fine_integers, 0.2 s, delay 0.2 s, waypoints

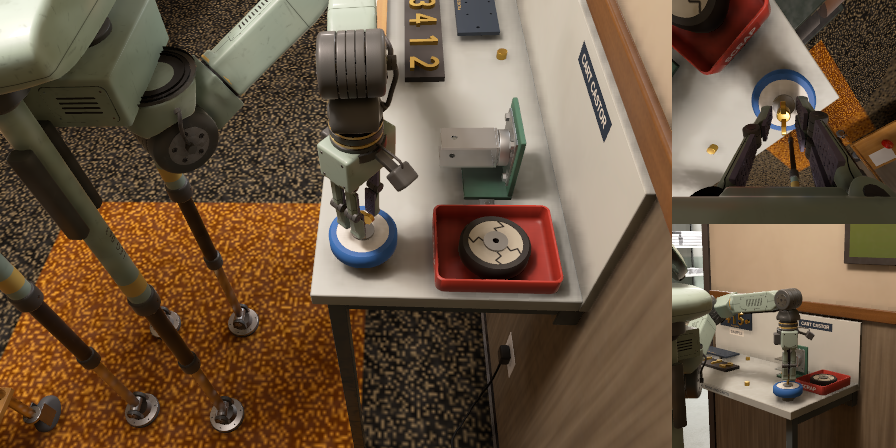R 533 -157 954, 0 0 -100, -65 -76 0, 30. Camera 579 -626 1549, -11 60 -79, 99 7 -8
53274,-15657,95387,-29423,10973,36,2983

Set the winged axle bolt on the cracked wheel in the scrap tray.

53272,-15661,95441,-29428,10998,-57,0
